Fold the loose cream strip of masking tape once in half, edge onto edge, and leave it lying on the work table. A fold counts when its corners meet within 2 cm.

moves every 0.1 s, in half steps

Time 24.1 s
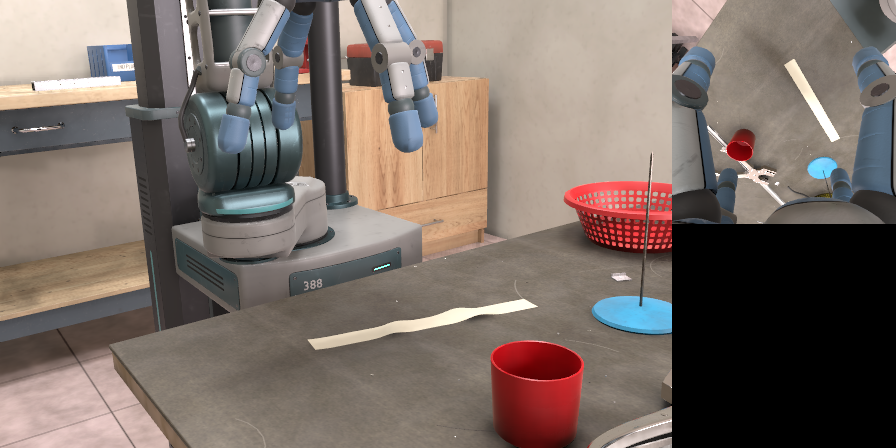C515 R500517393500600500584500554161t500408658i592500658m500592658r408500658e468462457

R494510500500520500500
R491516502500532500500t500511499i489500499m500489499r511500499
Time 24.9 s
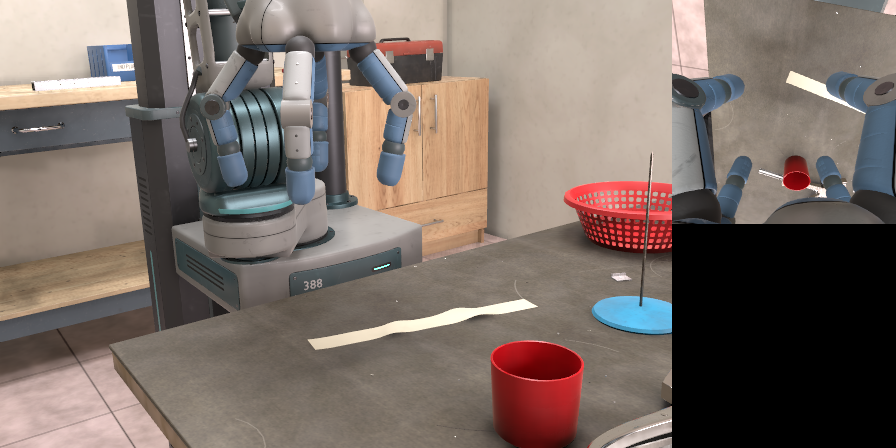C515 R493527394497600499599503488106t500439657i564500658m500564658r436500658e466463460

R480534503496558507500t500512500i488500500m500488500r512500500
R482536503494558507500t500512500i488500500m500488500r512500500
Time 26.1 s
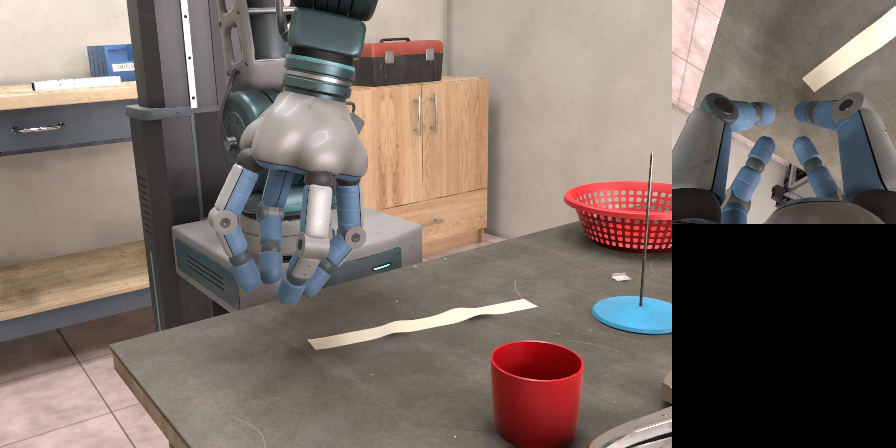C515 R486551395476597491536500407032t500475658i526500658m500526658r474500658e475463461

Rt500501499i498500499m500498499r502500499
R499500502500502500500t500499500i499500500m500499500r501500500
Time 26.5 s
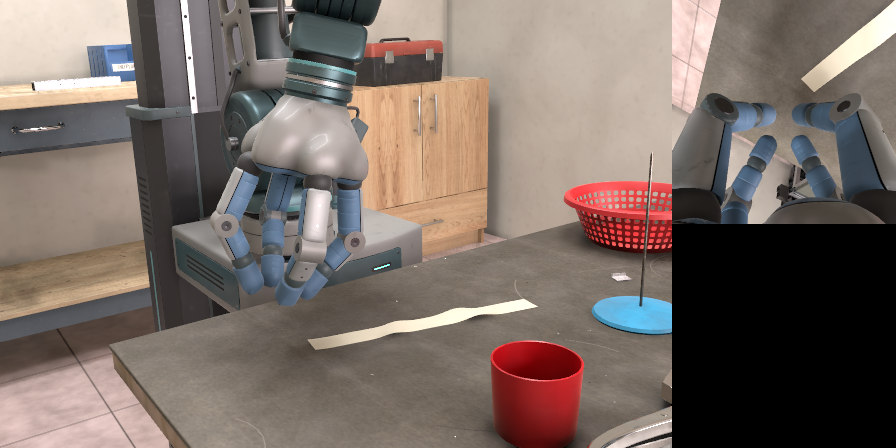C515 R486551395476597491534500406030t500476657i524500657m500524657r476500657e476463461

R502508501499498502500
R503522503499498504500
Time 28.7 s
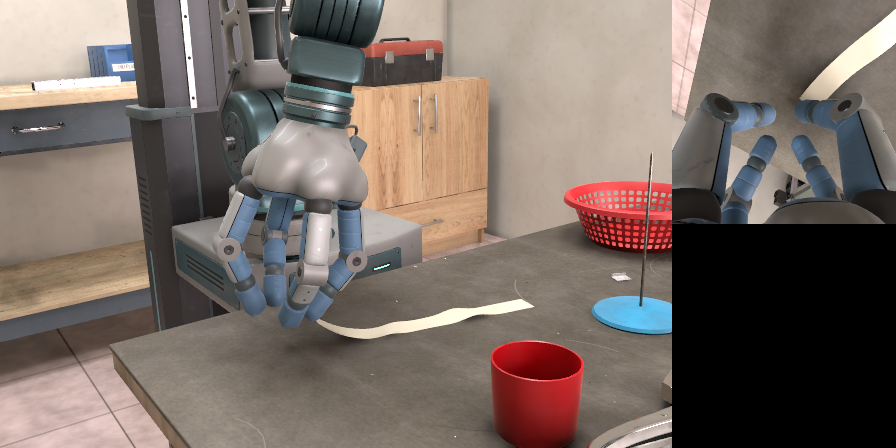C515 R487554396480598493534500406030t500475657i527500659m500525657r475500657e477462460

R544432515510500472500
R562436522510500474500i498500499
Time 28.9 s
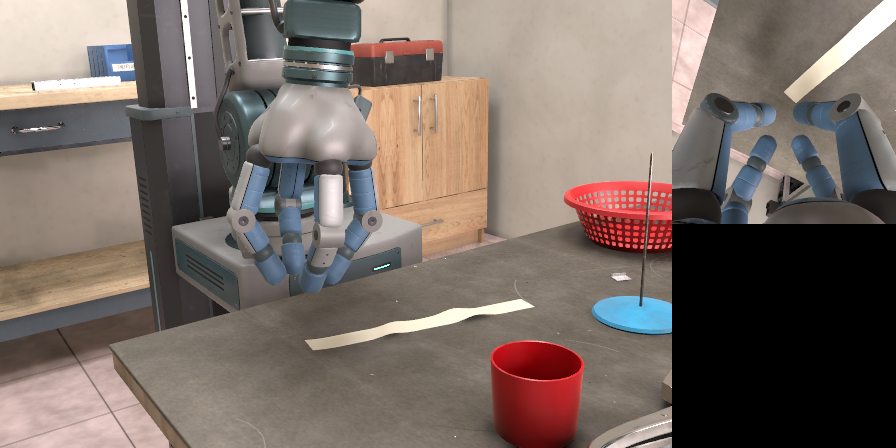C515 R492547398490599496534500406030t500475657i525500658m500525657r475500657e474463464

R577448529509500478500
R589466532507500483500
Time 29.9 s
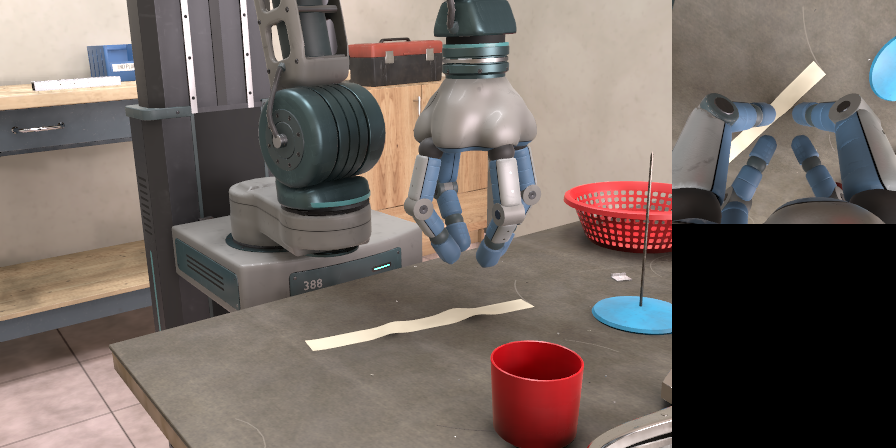C515 R532550412500600500534500406030t500475657i525500658m500525657r475500657e485463463

R510510503500500500500
hold
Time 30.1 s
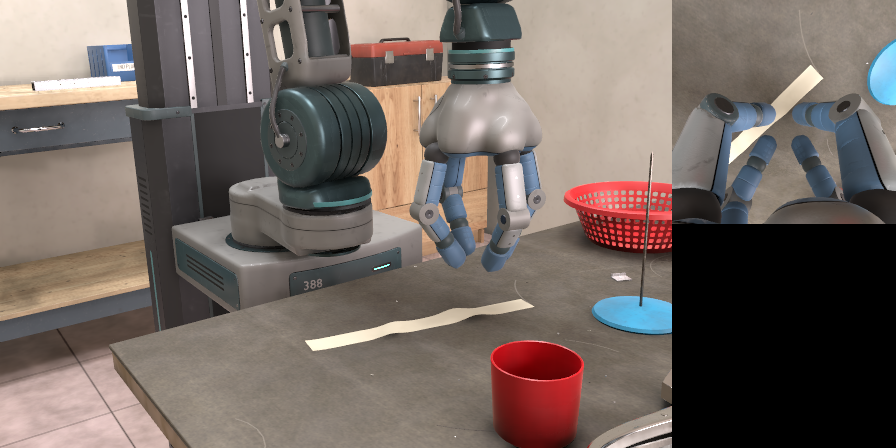C515 R533551412500600500534500406030t500475657i525500658m500525657r475500657e486463462

hold
R496500499
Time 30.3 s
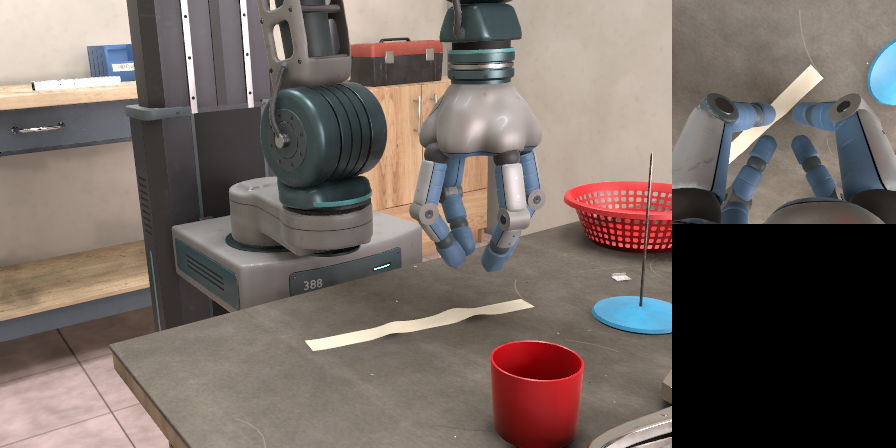C515 R533551412500600500534500406030t500475657i525500658m500525657r475500657e486463462

R481500492499500502500
R460500486499500504500
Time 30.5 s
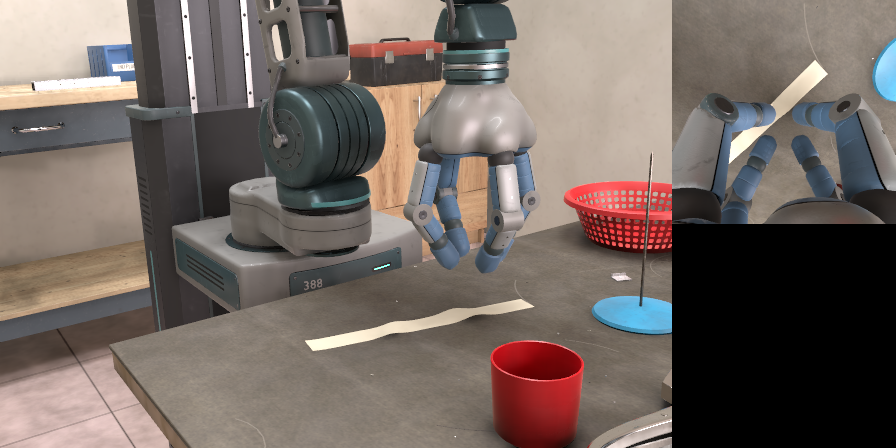C515 R530551411499600500534500406030t500475657i525500658m500525657r475500657e486463463

R438502478498500508500
R421502471497500510500
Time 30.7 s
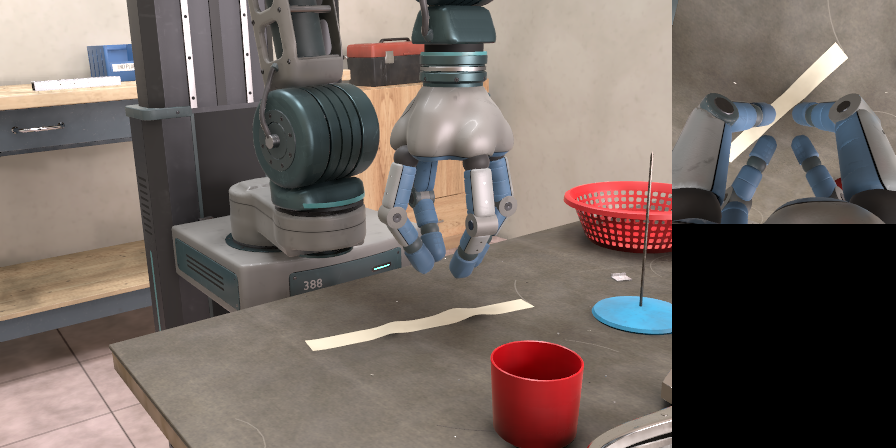C515 R523551409496600499534500406030t500475657i525500658m500525657r475500657e484463463

R410502466495500511500
R404504464495498511500
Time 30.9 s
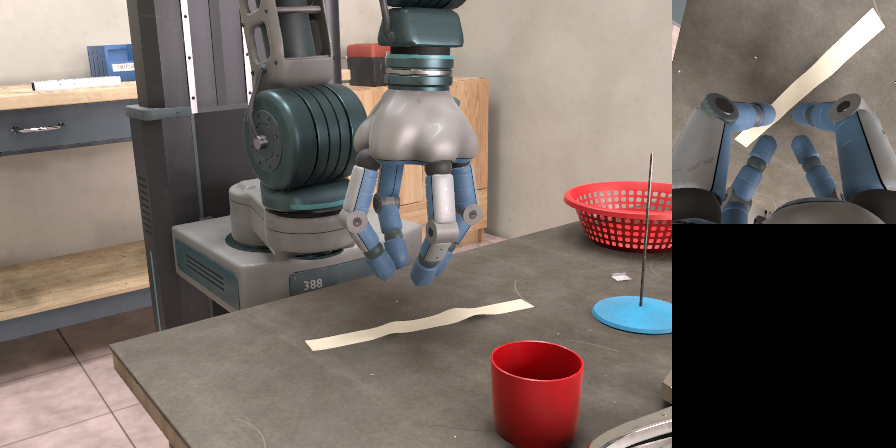C515 R513552405492600497534500406030t500475657i525500658m500525657r475500657e481463463

R402504465496498513500
R404504464496500513500
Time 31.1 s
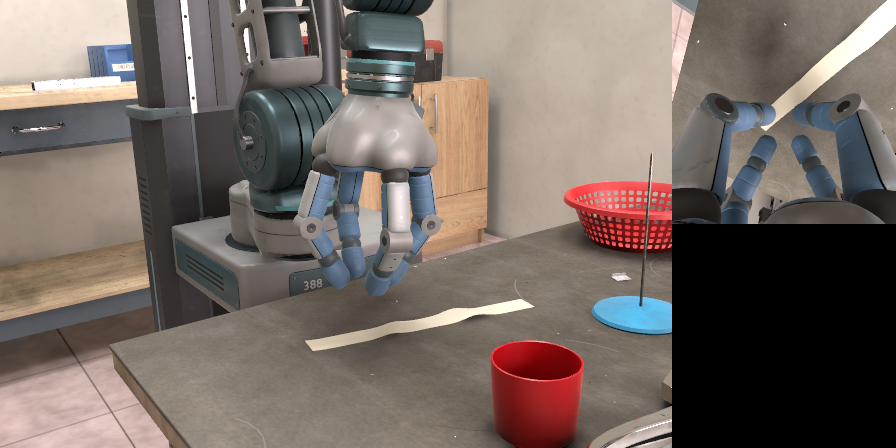C515 R502552401488599496535500406030t500475657i525500658m500525657r475500657e478463463

R410504466494500515500
R417504470494500515500
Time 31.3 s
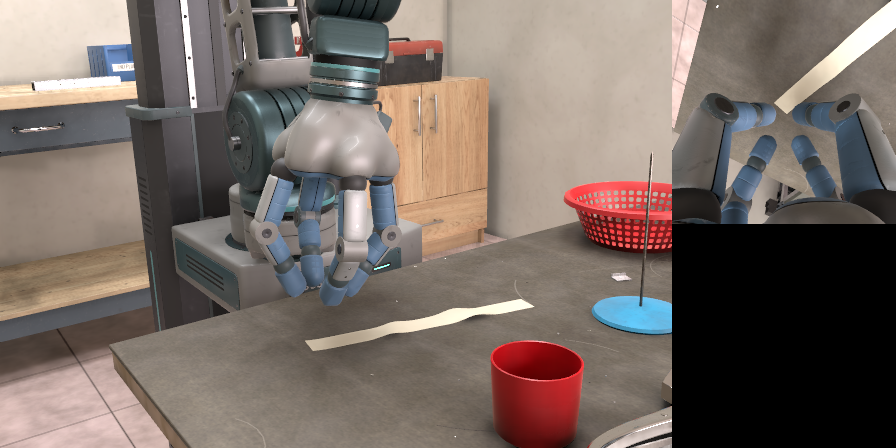C515 R493552398484598494535500406030t500475657i525500658m500525657r475500657e476463462

R438506478494500515500
R461506484494498513500
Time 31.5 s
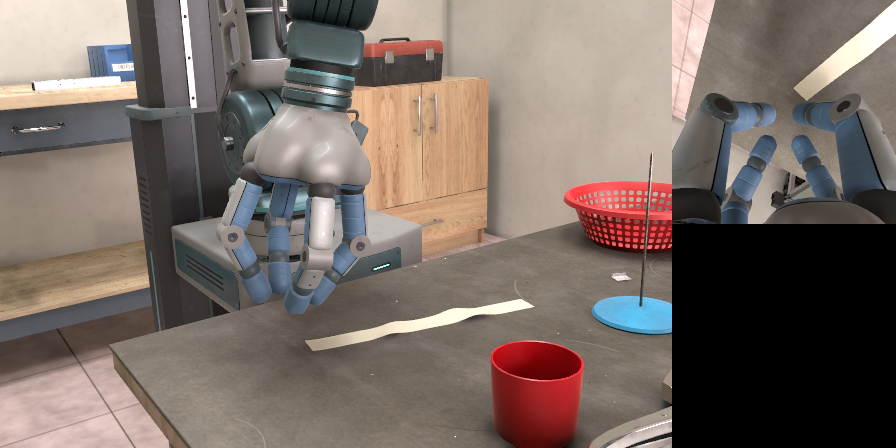C515 R486553395479597492535500406030t500475657i525500658m500525657r475500657e476463461

R483502493497498510500
hold
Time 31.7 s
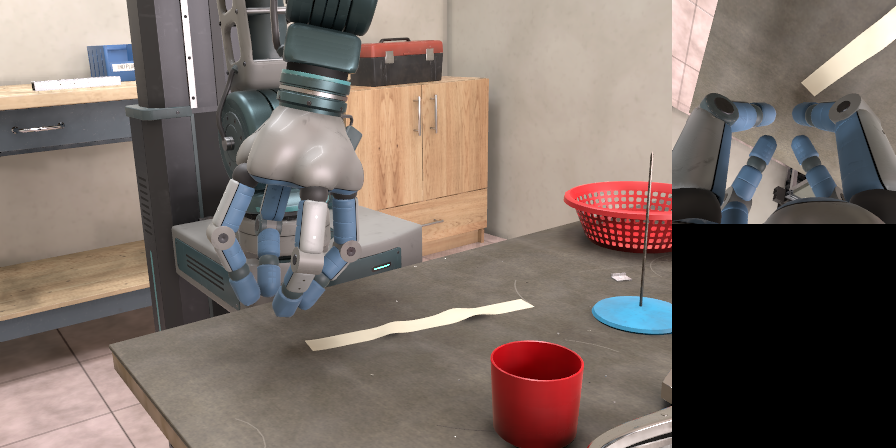C515 R485553395477597491536500407030t500475657i525500658m500525657r475500657e476463461

hold
hold
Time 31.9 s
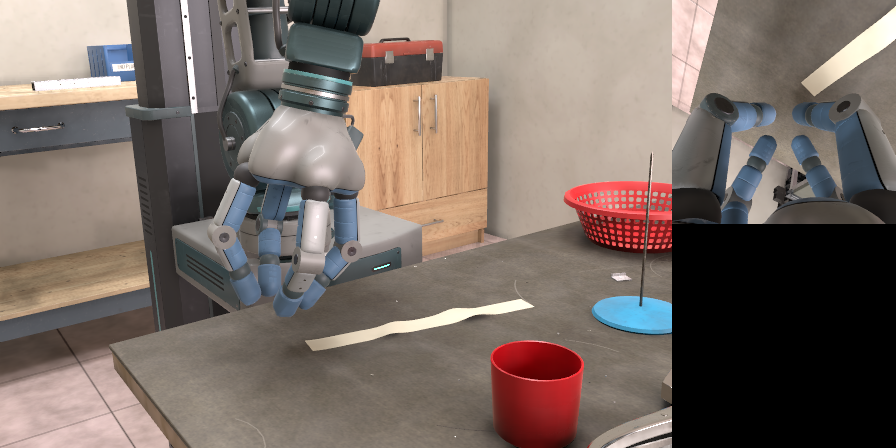C515 R485553395476597491536500407030t500475657i525500658m500525657r475500657e476463461

R503520503496500507500
R507536506494500513500
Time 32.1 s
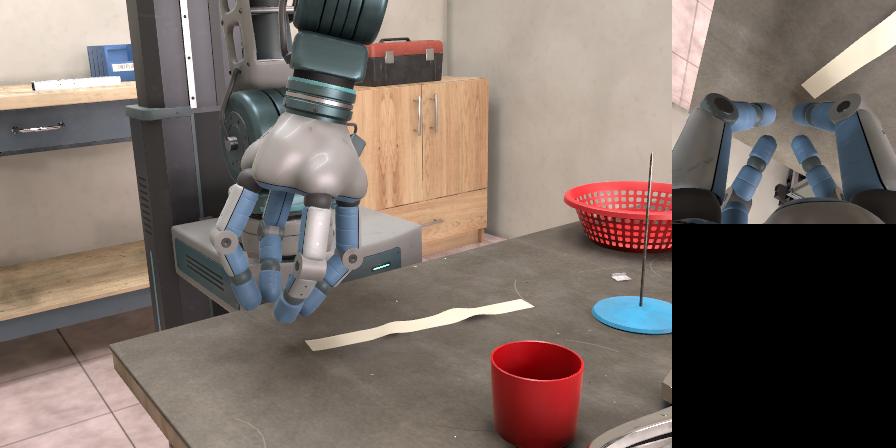C515 R485556395473596490536500407030t500475657i525500658m500525657r475500657e477462460

R509538505493502517500
R506530502494502515500
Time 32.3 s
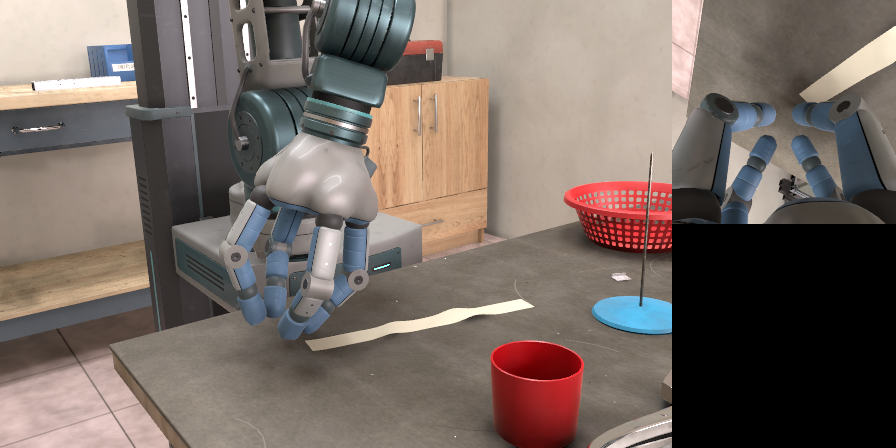C515 R486560396467594488535500406030t500475657i525500658m500525657r475500657e480462458

R502522499495500509500
R497516495
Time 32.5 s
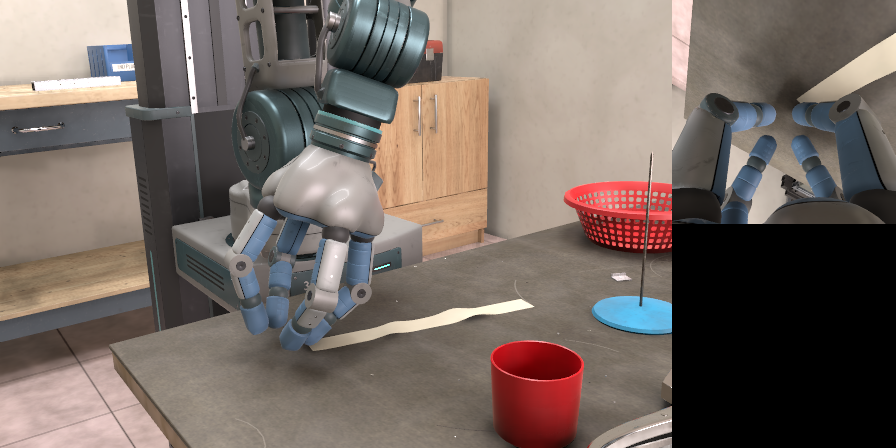C515 R486562395465593487535500406030t500475657i525500658m500525657r475500657e483462456

R495512494
R497508497
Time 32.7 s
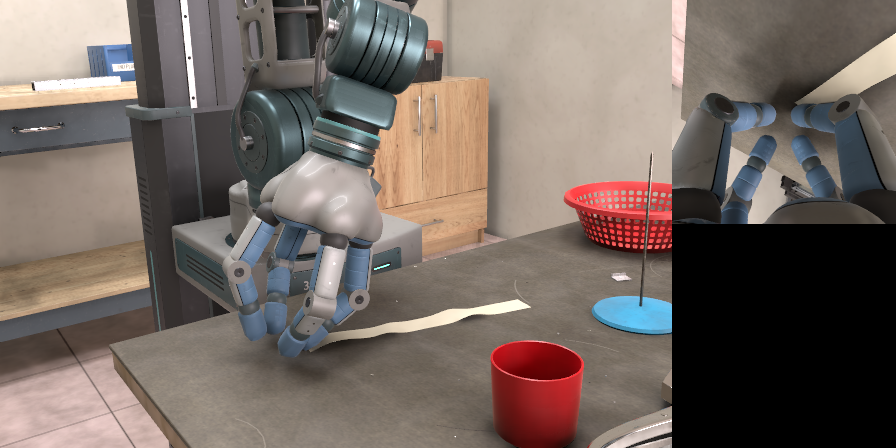C515 R486563395465593487535500406030t500475657i523500657m500525657r475500657e483461454

hold
hold
R498490499501500496500i503500501
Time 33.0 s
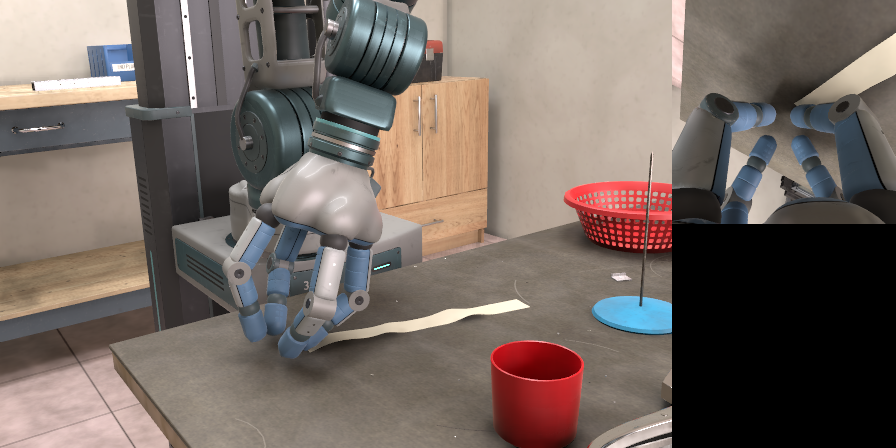C515 R486563395465593487535500406030t500475657i522500656m500525657r475500657e483461454

R498476499503500490500i504500502
R502460501507500483500i502500501
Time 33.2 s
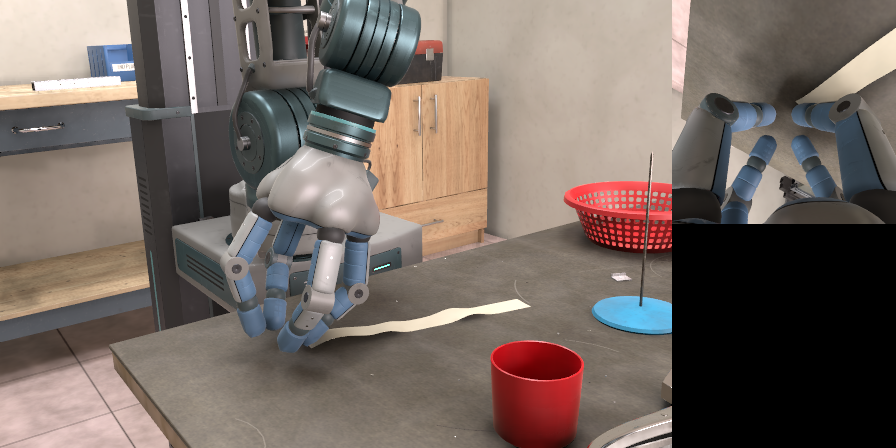C515 R486561395468594487535499406030t500475657i524500657m500525657r475500657e481462456

R508452502509500478500
R511454505508500479500i499500500
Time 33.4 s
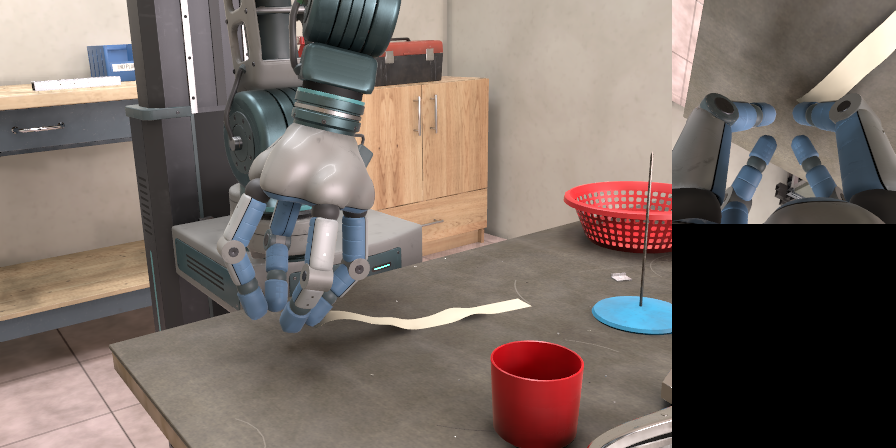C515 R487556395476597490535499406030t500475657i525500658m500525657r475500657e477462460

R513462506506500485500
R510480503505500491500
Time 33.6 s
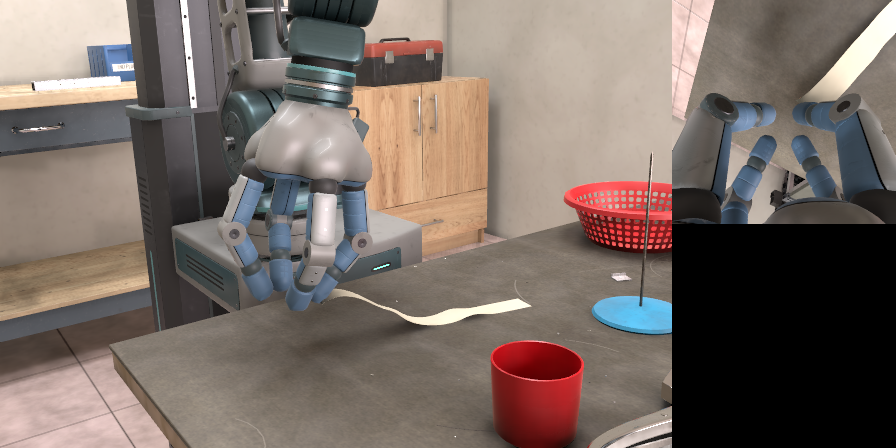C515 R488551396481598492535499406030t500475657i525500658m500525657r475500657e475463462

hold
R500500500
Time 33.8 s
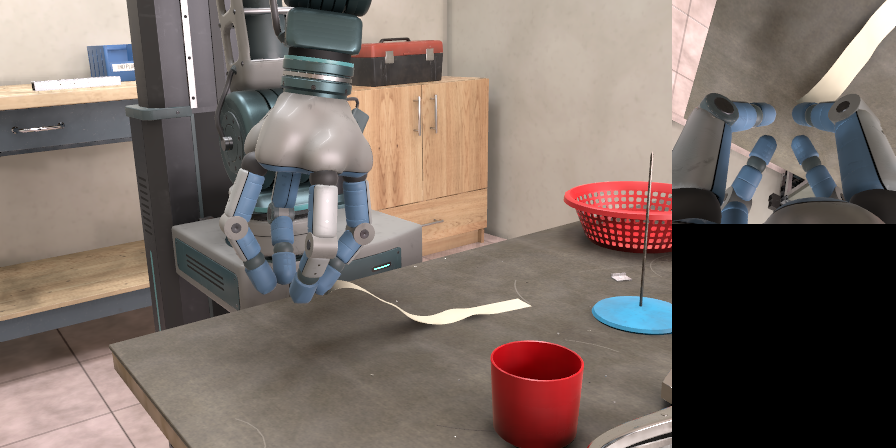C515 R488551396483598493535500406030t500475657i524500658m500525657r475500657e475463463

hold
hold
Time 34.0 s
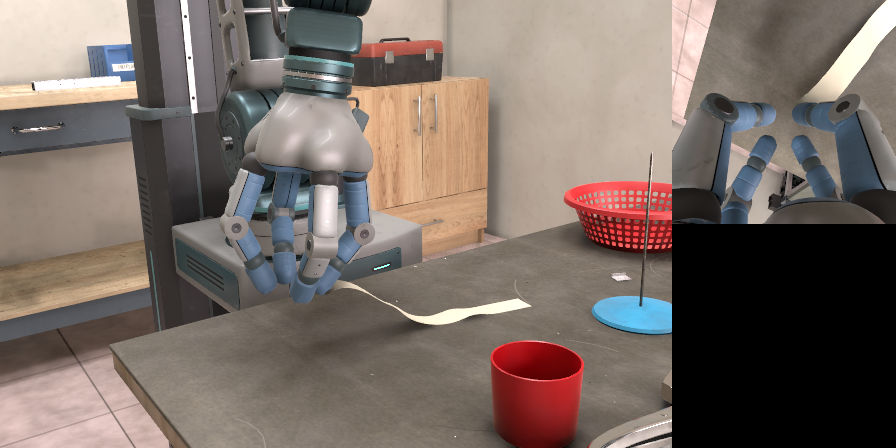C515 R489551396483598493535500406030t500475657i524500658m500525657r475500657e475463463

R506488502499500504500
R513474506497500510500
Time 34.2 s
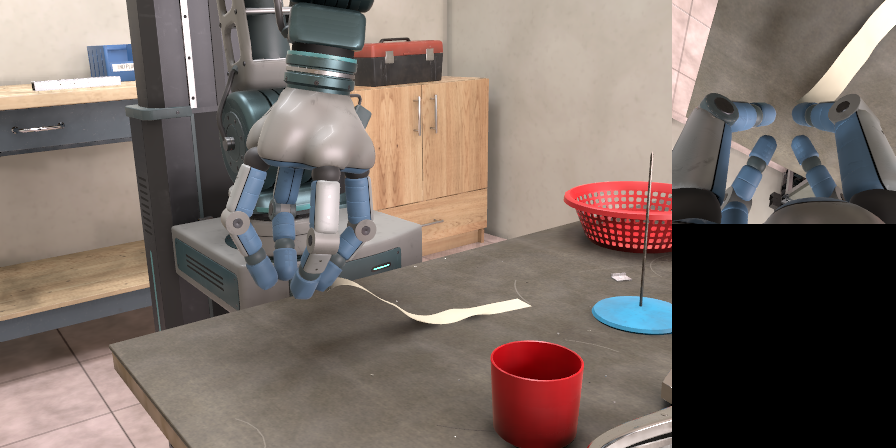C515 R489549396481598493535500406030t500475657i524500658m500525657r475500657e475463463

R524462509494500515500
R534454512492500519500
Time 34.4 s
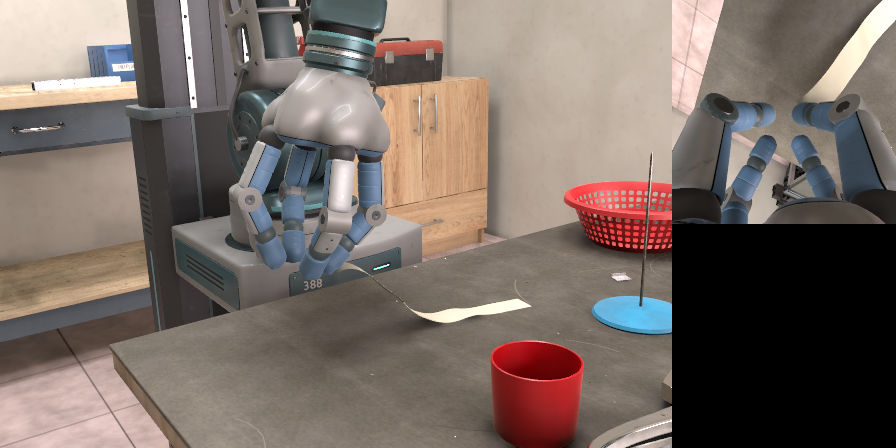C515 R492544397476597490535499406030t500475657i524500658m500525657r475500657e476463463

R547452518491500524500
R560454522490500528500
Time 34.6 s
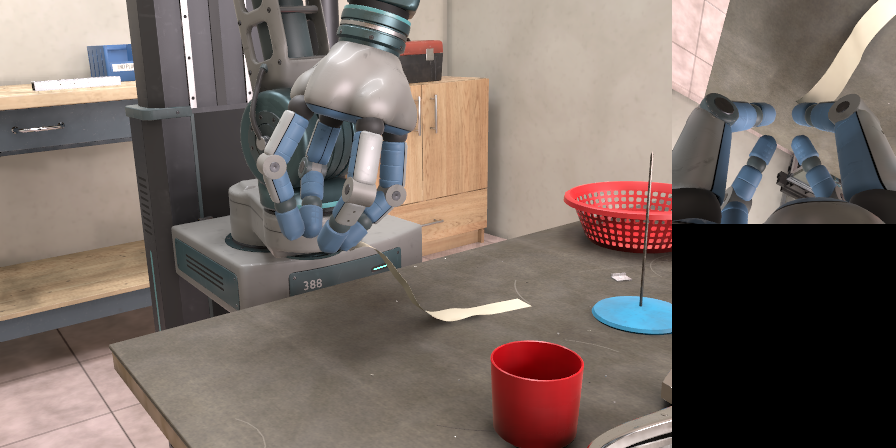C515 R497539399468594487535499406030t500475657i524500658m500525657r475500657e480463461

R571464527489500530500
R575476530491500533500
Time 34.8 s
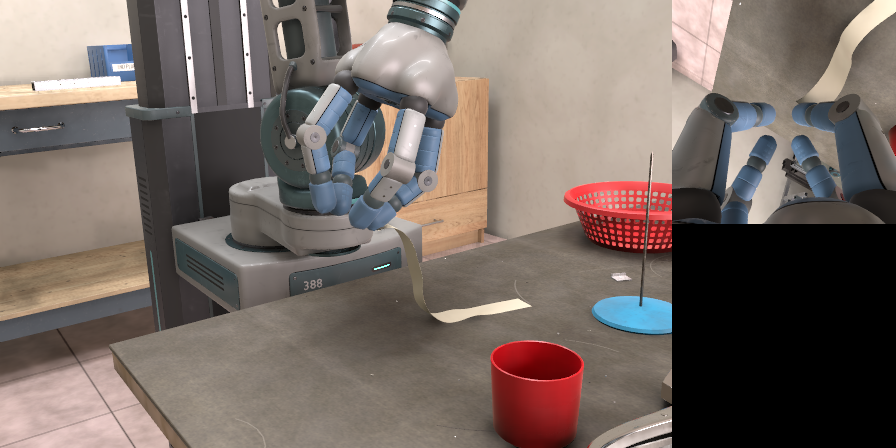C515 R504535402458589483535499406030t500475657i524500658m500525657r475500657e488462458

R577488531491500531500
R579500529490500526500e629502508
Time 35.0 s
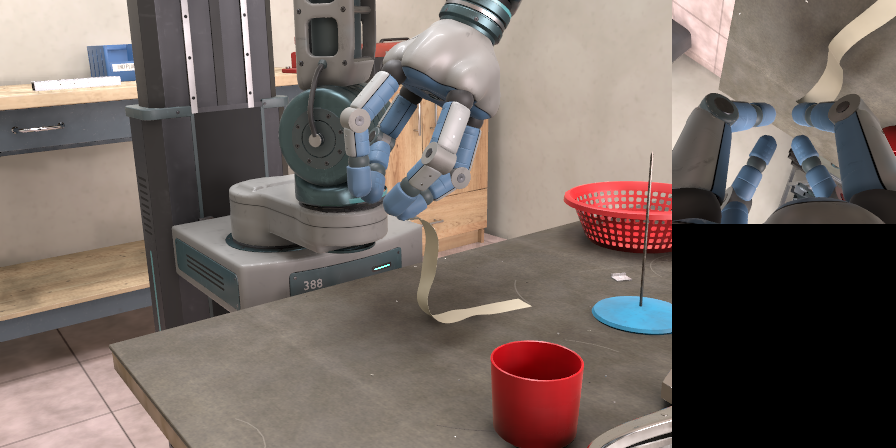C515 R512534405449584480536500407030t500475657i524500658m500525657r475500657e500461456

R575516528492500521500e618506524
R571528527496500513500e594506519
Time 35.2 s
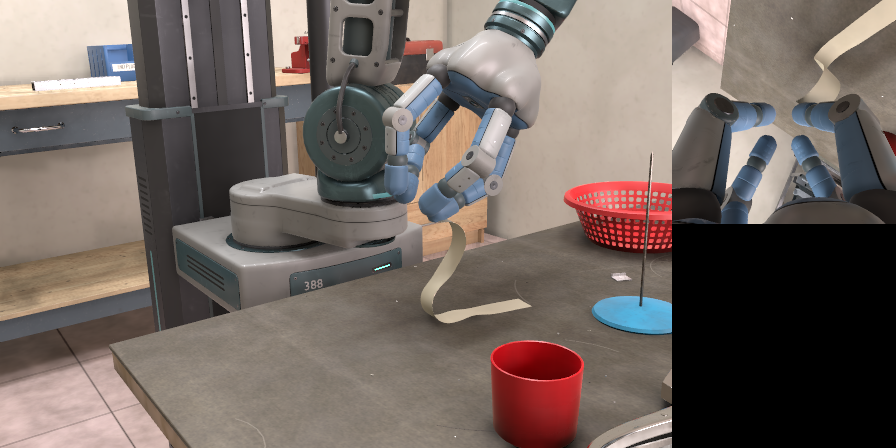C515 R520536408444580478535500406030t500475657i524500658m500525657r475500657e513462458

R555538520498500506500
R543542517499500502500
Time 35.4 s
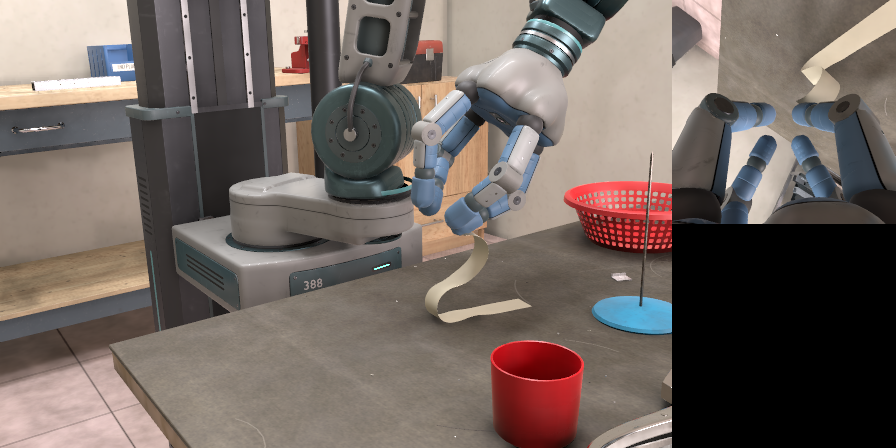C515 R525541410442579478535500406030t500475657i524500658m500525657r475500657e521462459

R530538513
R519530508
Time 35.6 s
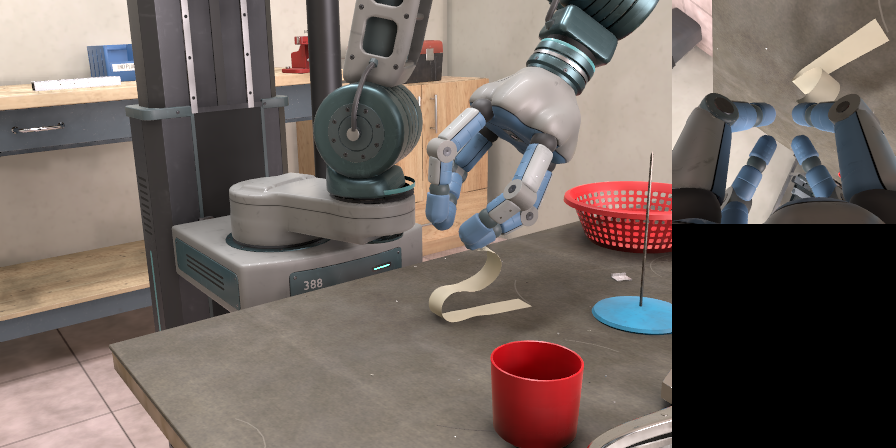C515 R528545411442578478535500406030t500475657i524500658m500525657r475500657e524463459

R510518503
hold
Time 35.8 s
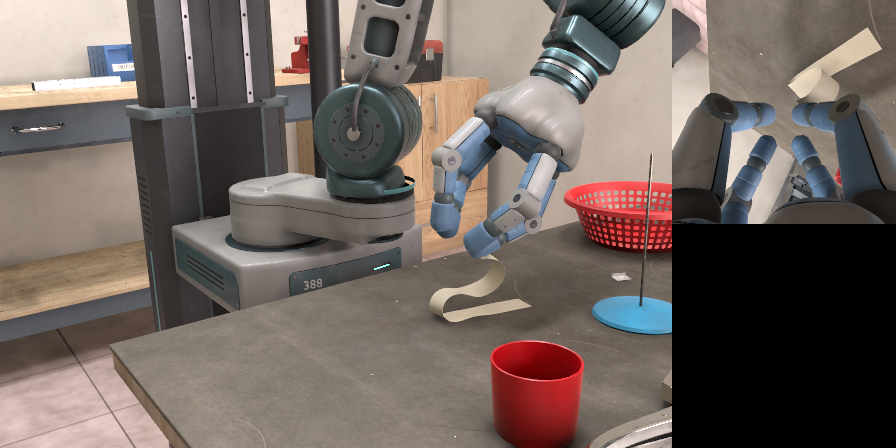C515 R529546411442578478535500406030t500475657i524500658m500525657r475500657e525463459

hold
R498498499
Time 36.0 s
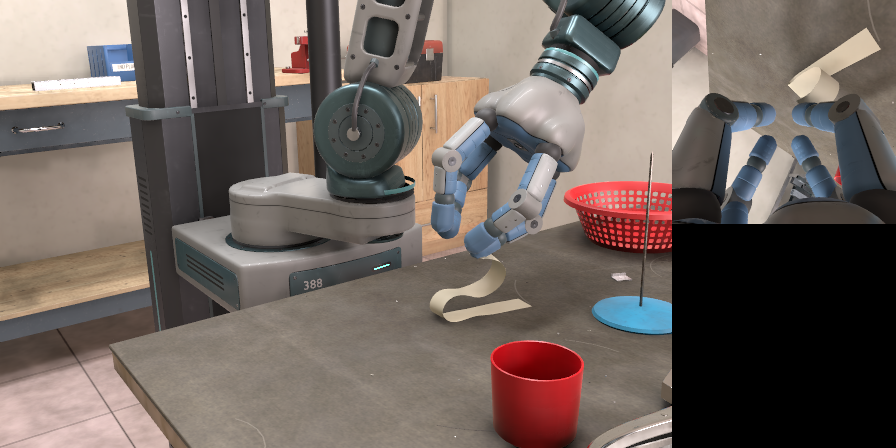C515 R529546411442579478535500406030t500475657i524500658m500525657r475500657e525463459

hold
hold
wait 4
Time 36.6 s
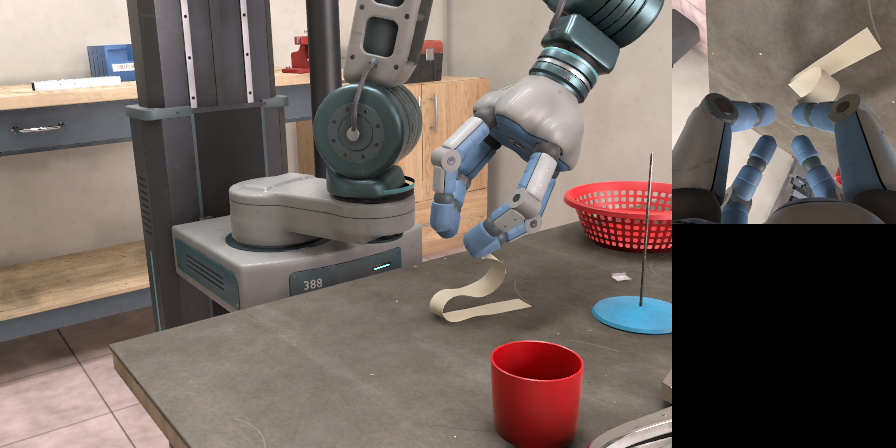C515 R529546411442579478535500406030t500475657i524500658m500525657r475500657e524463459

hold
hold
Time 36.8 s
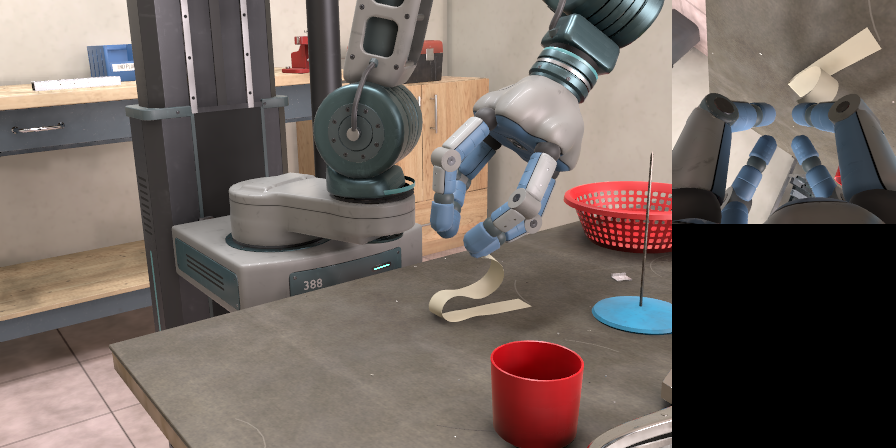C515 R529546411442579478535500406030t500475657i524500658m500525657r475500657e524463459

hold
hold
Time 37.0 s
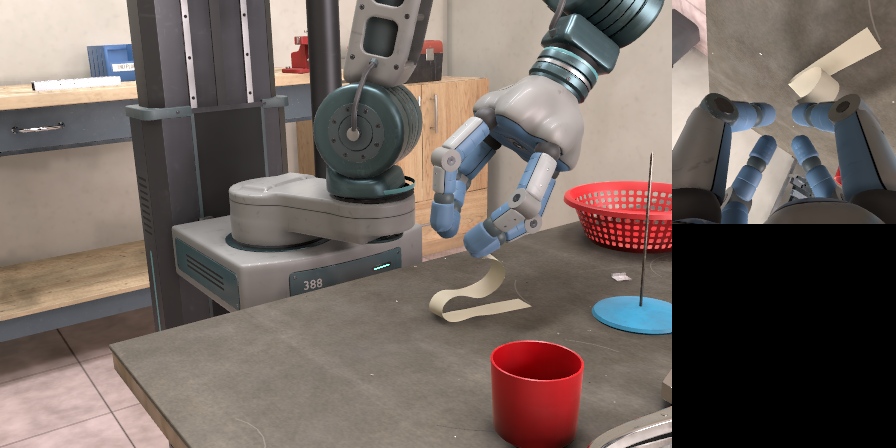C515 R529546411442579478535500406030t500475657i524500658m500525657r475500657e524463459

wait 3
R492502498
R486502498499500502500
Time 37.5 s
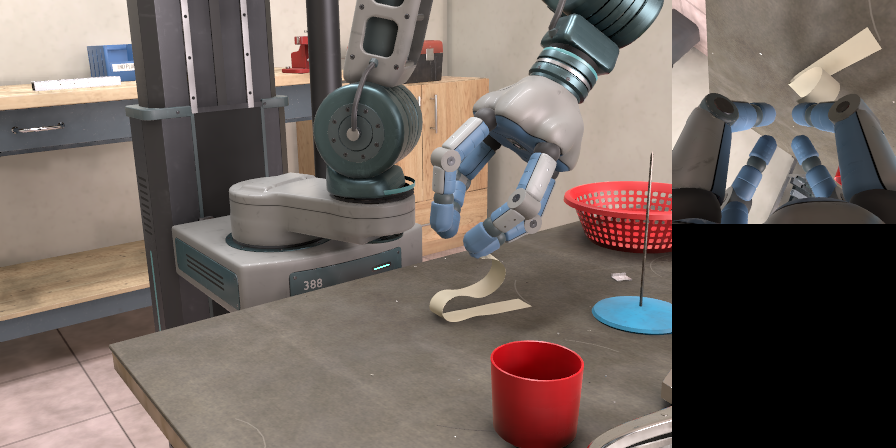C515 R529546411442579478535500406030t500475657i524500658m500525657r475500657e524463459

R482504497
R487504496499500502500
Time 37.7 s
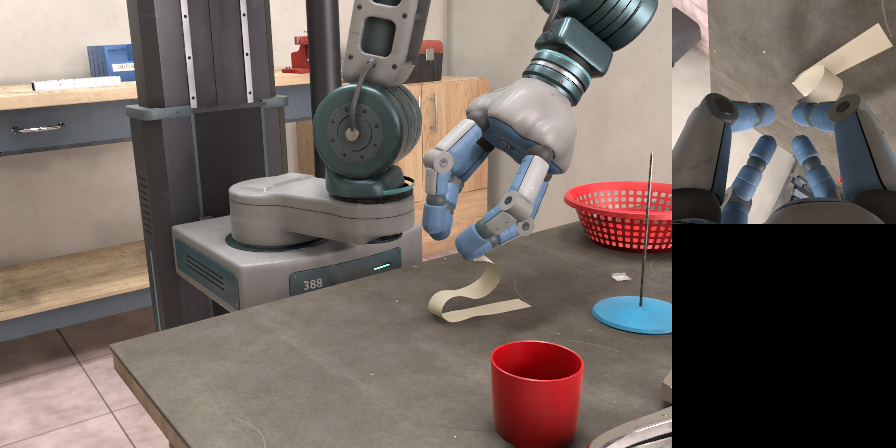C515 R527547411442578478535500406030t500475657i524500658m500525657r475500657e523463459

R490502497
hold
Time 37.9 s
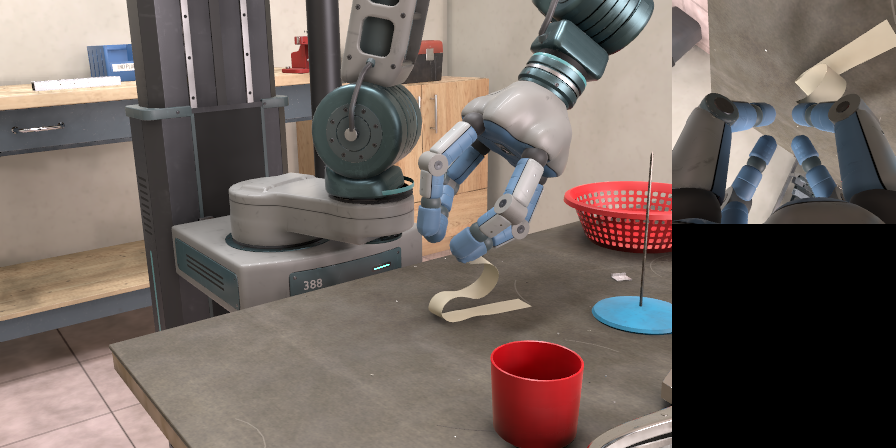C515 R526547410441578478535500406030t500475657i524500658m500525657r475500657e523463459

R500500500
hold
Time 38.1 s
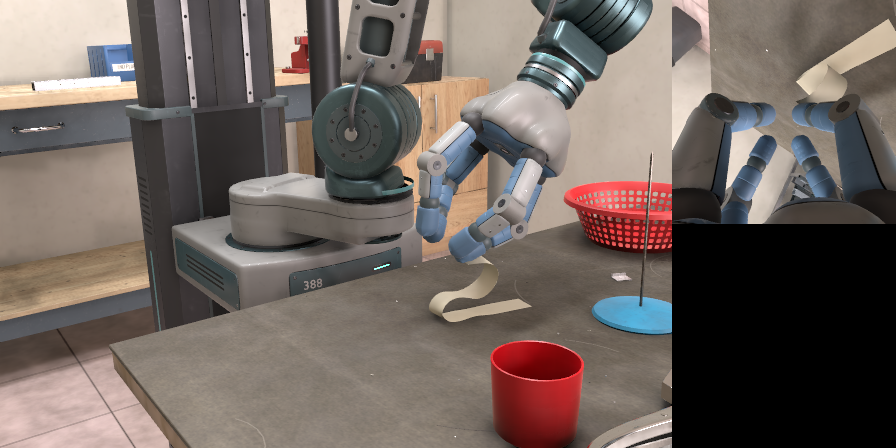C515 R526547410441578478535500406030t500475657i524500658m500525657r475500657e522463459

hold
hold
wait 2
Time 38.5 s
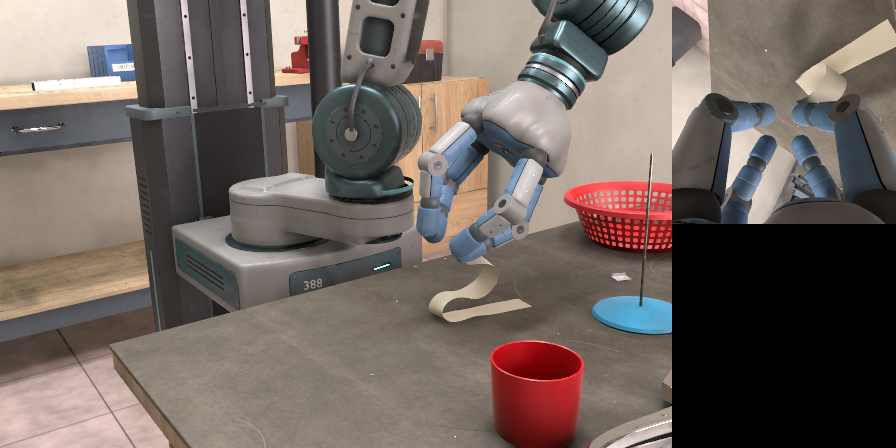C515 R526547410441578478535500406030t500475657i524500658m500525657r475500657e523463459

hold
hold
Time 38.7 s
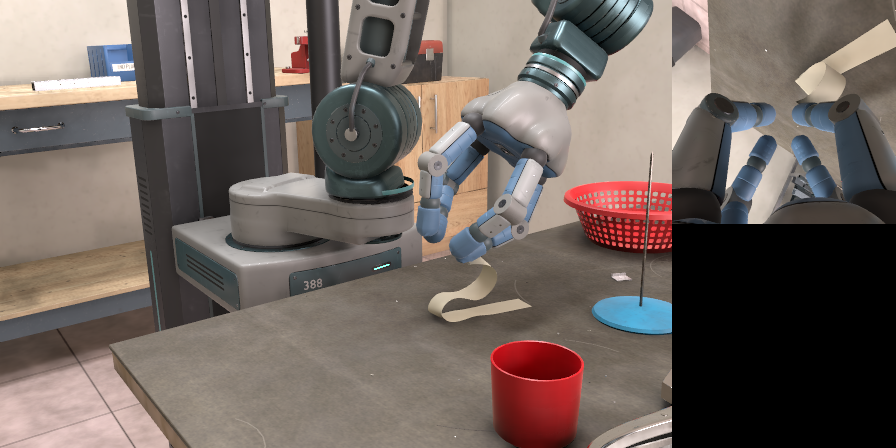C515 R526547410441578478535500406030t500475657i524500658m500525657r475500657e523463459

hold
hold
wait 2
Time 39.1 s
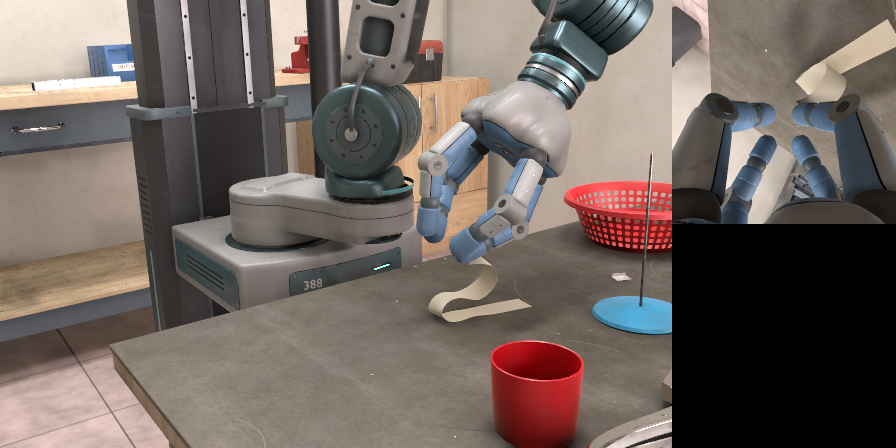C515 R526547410441578478535500406030t500475657i524500658m500525657r475500657e523463459

R500502500e500494500
Re502486499
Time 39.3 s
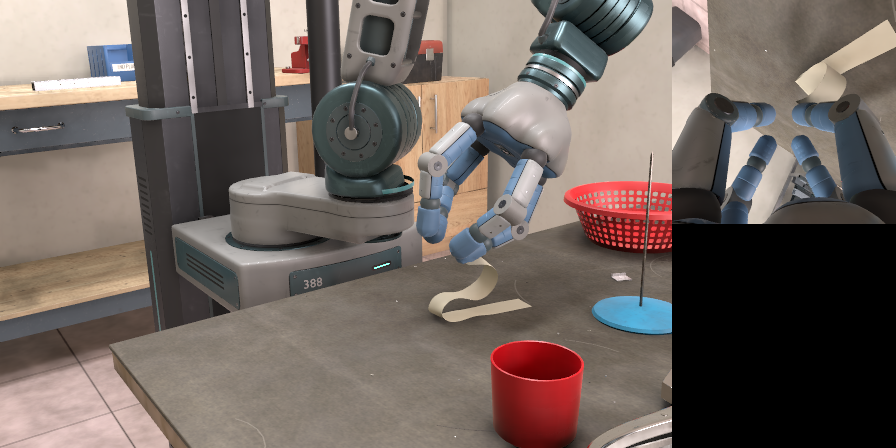C515 R526547410441578478535500406030t500475657i524500658m500525657r475500657e523463459

Re505478497
Re506472495
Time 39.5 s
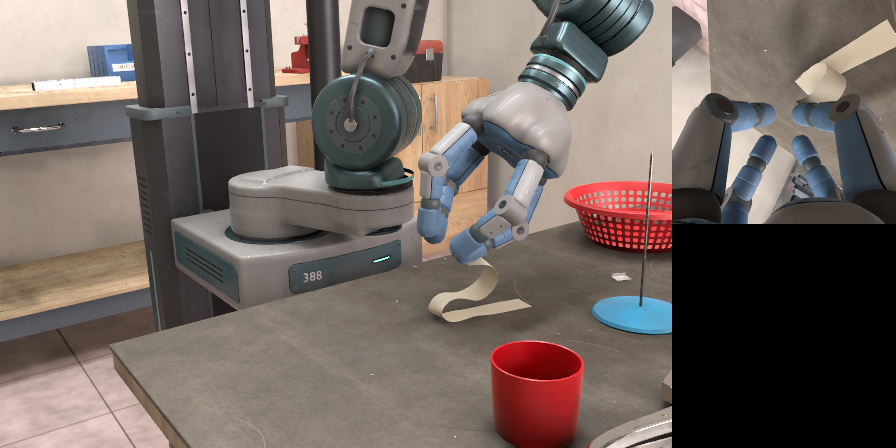C515 R526547410441578478535500406030t500475657i524500658m500525657r475500657e523460458

Re507468496
Re510466495
